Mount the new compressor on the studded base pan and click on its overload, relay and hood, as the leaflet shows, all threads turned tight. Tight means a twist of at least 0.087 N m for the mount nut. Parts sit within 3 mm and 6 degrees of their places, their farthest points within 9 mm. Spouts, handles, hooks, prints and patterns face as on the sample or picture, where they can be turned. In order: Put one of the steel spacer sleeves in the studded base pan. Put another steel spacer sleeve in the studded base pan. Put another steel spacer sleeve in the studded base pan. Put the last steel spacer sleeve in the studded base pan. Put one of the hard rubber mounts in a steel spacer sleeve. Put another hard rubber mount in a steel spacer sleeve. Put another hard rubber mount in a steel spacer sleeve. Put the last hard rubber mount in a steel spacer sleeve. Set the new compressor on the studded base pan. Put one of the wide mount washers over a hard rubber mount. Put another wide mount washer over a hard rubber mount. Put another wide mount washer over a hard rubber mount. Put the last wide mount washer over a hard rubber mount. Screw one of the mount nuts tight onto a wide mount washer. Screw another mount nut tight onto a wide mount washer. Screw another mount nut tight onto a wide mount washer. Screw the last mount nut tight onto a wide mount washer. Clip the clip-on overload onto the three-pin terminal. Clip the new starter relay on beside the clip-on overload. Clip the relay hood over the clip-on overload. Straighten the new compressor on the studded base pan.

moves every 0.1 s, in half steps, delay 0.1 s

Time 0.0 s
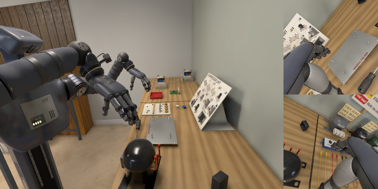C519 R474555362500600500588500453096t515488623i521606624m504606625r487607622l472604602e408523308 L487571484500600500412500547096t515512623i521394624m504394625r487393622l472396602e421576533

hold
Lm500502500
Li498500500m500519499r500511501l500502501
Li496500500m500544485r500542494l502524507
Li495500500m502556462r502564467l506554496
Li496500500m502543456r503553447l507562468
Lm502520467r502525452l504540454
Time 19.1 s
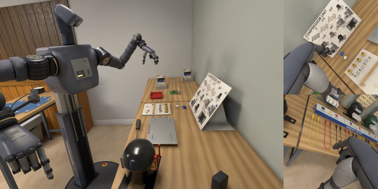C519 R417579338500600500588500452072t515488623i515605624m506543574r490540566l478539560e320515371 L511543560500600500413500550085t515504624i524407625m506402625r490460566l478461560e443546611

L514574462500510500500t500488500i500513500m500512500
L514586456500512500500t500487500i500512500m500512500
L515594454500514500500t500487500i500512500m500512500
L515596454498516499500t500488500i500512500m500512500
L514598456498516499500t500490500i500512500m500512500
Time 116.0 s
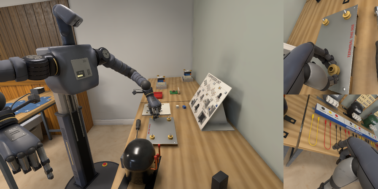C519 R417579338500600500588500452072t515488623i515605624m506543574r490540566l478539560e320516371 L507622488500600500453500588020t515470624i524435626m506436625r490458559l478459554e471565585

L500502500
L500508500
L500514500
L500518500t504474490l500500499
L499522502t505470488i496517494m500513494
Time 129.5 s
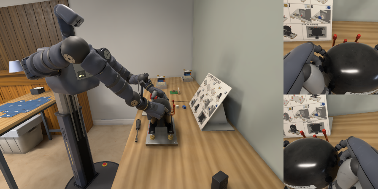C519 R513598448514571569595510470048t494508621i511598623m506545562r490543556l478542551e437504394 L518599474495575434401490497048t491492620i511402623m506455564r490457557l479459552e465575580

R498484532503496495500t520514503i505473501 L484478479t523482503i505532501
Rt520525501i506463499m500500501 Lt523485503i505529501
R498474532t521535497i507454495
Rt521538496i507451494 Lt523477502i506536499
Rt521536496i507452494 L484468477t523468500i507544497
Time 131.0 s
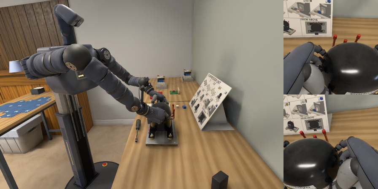C519 R513604448514570570595511470047t494509621i511596624m506545563r490543556l478542551e438510393 L518604474494575435401490498049t492493621i511402623m506455563r490457556l478458551e464577580

R498496532t521532498i507456496 L484490477
Rt520529499i506459497m500500499 Li506542497
Rt520523501i506464499
Rt520519501i505469500
Rt520517502i505471501 Lt522472500i506541498
R498494528t510509502i503485502 L486488482t511486502i503521502
R496494518t500501500i500499500 L486488491t499500500i500501500
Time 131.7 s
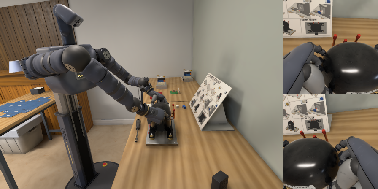C519 R513604448514570570595510471048t495507621i511596624m506545562r490543556l478542551e437511392 L518604475494575435400490498049t493493621i511402623m506455563r490457556l478458551e464577580

R492494503t500499500i500501500 L489488504t500502500i500499500
R491494487t500498500i500502500 L494490522t500503500i500498500
R490496469t500496500i500502500 L499490535t500505500i500499501
R489498457t500496500i500503500 L501496540e496464540
R487498458t508494502i502499501m500499504r500499502l501498502 L502500538t510505502i502504501m500501505r500502504l500502504
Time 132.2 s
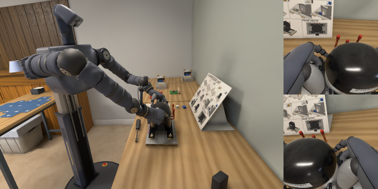C519 R512604444513569571596510472053t495505621i511600623m506545562r490543556l478542551e432515385 L517603480493573433400491500055t492496621i511398623m506455563r490457556l478458551e462571587

R484494464t514495503i503496502m500499506r500498506l501498503 L497500539t516504503i503506501m500500506l500501503
R468484478t515497503i503494502r500499505l501498506 L479498534t518503503i503506501m500500506r500502507l501502506
R446470492t512499501m500500506r500499503 L455498529t513501502i502503501m500500506r500500504l500501503
R434462499t507500500i501497500m500500506r500500502l500499503e478434490 L438498523t508500501i501502501r500500504l500500503
R433462501t505500500m500500505r500500502l500500502e476438491 L432498521m500501504r500500502l500500502
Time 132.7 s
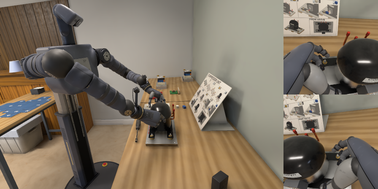C519 R503599438514569571596510472055t511499624i514596625m506544570r490541562l479539557e426507379 L511603488493574433400491500056t511501624i514404625m506456571r490459562l478460556e456565596

R442470501i501499500m500500503r500500502e477452491 L443498517r500500502
R460480501r500500502l501500502e480468491 L462500511t502500500i501501500r500500502
R478488500r500500502e487484494 L478500505l500500501
Re495496497 Lr500501501
Rr500500501 Lr500501501
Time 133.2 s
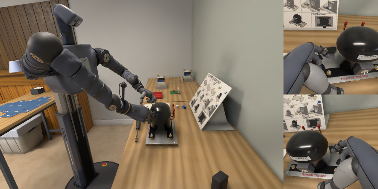C519 R492593438514569571596510472055t515499624i515594625m506543574r490541565l479539559e422499378 L500603491493574433400491500055t515501624i515406625m506456574r490459565l478460558e451563600

Rr500499501 Ll501500501
hold
Li500499500
Lt500502500i500496500
Lt500506500i500492500
Lt500510499i500491499
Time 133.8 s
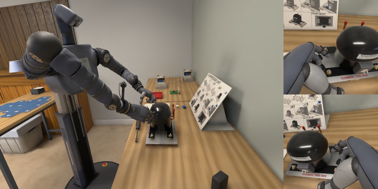C519 R492593438513569571596510472055t515499624i515594625m506543574r490540566l479539559e422499377 L500603492493574433400491500060t515503624i515401625m506456574r490460566l479460559e451563600

Lt500509499i500493499
hold
hold
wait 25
R497500501
R496498500
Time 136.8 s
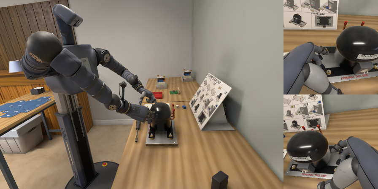C519 R492593438513569571596510472055t515499624i515594625m506543574r490540566l479539559e422499377 L500603492493574433400491500072t515512623i515395624m506456574r490460566l479460559e451563600

R493496501504498500500e483514481
R491492500506496501500e471524468
R486490498507494499500
R483486494506492496500
R481486489506492496500
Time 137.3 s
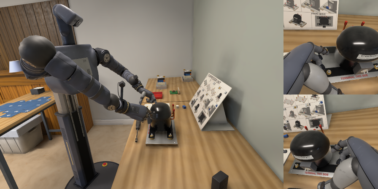C519 R489592438511566575597511476055t515499624i515594625m506543574r490540566l479539559e415505370 L500603491493574433400491500072t515512623i515395624m506456574r490460566l479460559e451563600

R479482479506494496500
R476480466505494494500
R473480454500496491500
R468482438495498491500
R465482425491500491500
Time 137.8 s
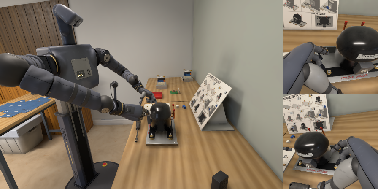C519 R483587429511563577598505481055t515499624i515594625m506543574r490540566l479539559e395515359 L500603491493574433400491500072t515512623i515395624m506456574r490460566l479460559e451563600

R457488409486502493500e387544473 Le499500502
R450492396480504495500e382540483
R441498383475508497500e377534492
R432498374471510500500e379522502
R421500369467512504500e384510511
